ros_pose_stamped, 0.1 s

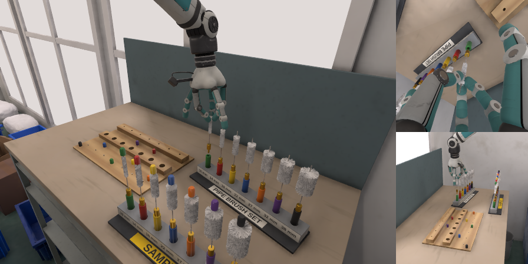R 700 48 223, 3 -19 -98, 100 6 2, 4, tips 0 -9 146, 89 -29 145, 6 8 147, -6 8 147, -90 -29 145. Base. Camera 288 -454 517, 52 71 -47, 81 -58 2
pose: {position: {x: 0.7004, y: 0.0480, z: 0.2225}, orientation: {x: 0.681, y: 0.726, z: -0.059, w: 0.076}}
gripper: {position: 0.0036}
thumb: {thumb_x: 0.0000, thumb_y: -0.0095, thumb_z: 0.1463}
index: {index_x: 0.0889, index_y: -0.0290, index_z: 0.1451}
middle: {middle_x: 0.0060, middle_y: 0.0081, middle_z: 0.1468}
ring: {ring_x: -0.0062, ring_y: 0.0076, ring_z: 0.1473}
little: {little_x: -0.0897, little_y: -0.0293, little_z: 0.1448}
base: {forward: 0.0000, left: 0.0000, turn_left: 0.000}

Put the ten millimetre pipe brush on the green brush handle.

pose: {position: {x: 0.7008, y: 0.0485, z: 0.2075}, orientation: {x: 0.681, y: 0.725, z: -0.061, w: 0.080}}
gripper: {position: 0.0000}
thumb: {thumb_x: 0.0000, thumb_y: 0.0086, thumb_z: 0.1346}
index: {index_x: 0.0887, index_y: -0.0294, index_z: 0.1447}
middle: {middle_x: -0.0037, middle_y: -0.0050, middle_z: 0.1370}
ring: {ring_x: 0.0040, ring_y: -0.0073, ring_z: 0.1363}
little: {little_x: -0.0894, little_y: -0.0293, little_z: 0.1450}
